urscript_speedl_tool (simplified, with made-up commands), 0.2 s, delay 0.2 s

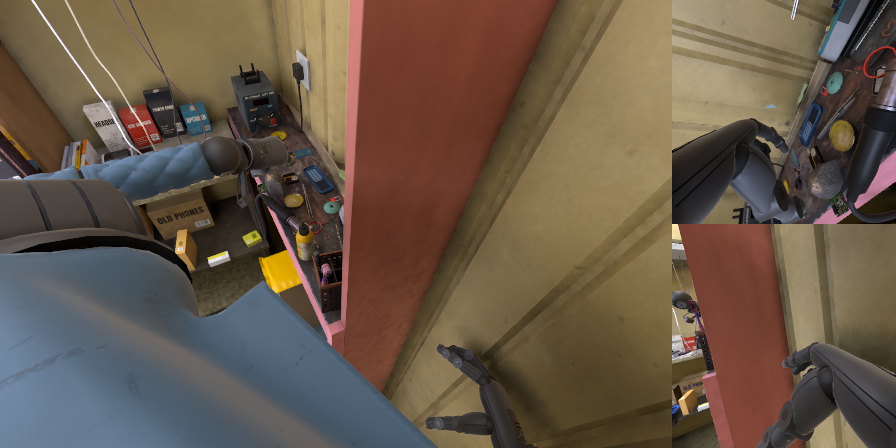R 182 597 142, -67 60 45, 33 -31 89, 96, tips 17 -13 122, 29 106 123, 6 107 125, -18 107 121. L -161 498 623, -24 77 60, -86 11 -49, 43, tips 17 -5 123, 27 -86 125, 6 -44 75, -13 -40 67. Camera 1581, 0 76 65, 100 0 0

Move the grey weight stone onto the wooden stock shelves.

right: speedl(in_tool([-0.040, -0.014, 0.033, 0.00, 0.00, 0.00]), a=5)
right: rq_move(0)
right: set_thumb([0.000, 0.000, 0.000])
right: set_index([0.000, 0.000, 0.000])
right: set_middle([0.000, 0.000, 0.000])
right: set_ring([0.000, 0.000, 0.000])
left: speedl(in_tool([-0.004, -0.001, 0.000, 0.00, 0.00, 0.00]), a=5)
left: rq_move(141)
left: set_thumb([0.000, 0.000, 0.000])
left: set_index([0.000, 0.000, 0.000])
left: set_middle([0.000, 0.000, 0.000])
left: set_ring([0.000, 0.000, 0.000])
